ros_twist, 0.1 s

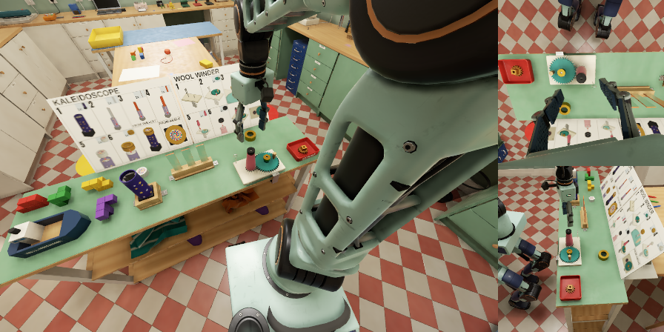R 406 25 987, 0 0 -100, -45 89 0, 80. Camera -7 120 1353, 59 -12 -80, -20 -98 0

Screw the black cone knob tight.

finished: true
